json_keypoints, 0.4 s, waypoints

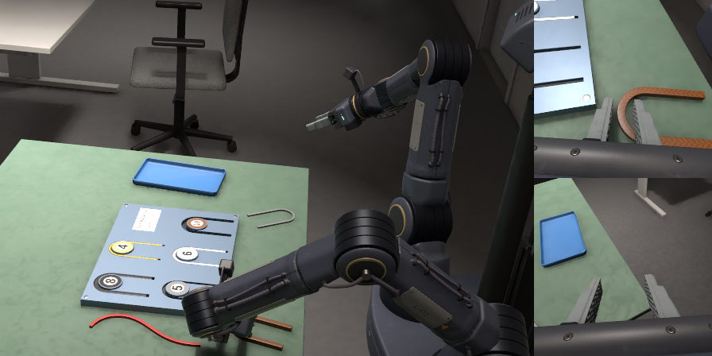R 208 -629 165, 67 -47 -58, -58 -82 0, 50. L 471 -33 16, -35 -69 -64, -89 45 0, 23. Camera 659 1161 989, -16 -86 -48, -99 14 8
{"right": {"points": [127.3, -572.6, 234.6, 227.8, -600.4, 165.6, 187.2, -657.9, 165.4]}, "left": {"points": [512.1, 49.6, 92.5, 451.2, -23.0, 15.7, 490.0, -42.6, 15.7]}}

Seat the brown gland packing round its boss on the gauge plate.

{"right": {"points": [126.9, -572.9, 235.3, 227.4, -600.7, 166.3, 186.8, -658.2, 166.1]}, "left": {"points": [511.9, 49.2, 92.5, 461.2, -28.5, 15.7, 479.5, -37.7, 15.7]}}
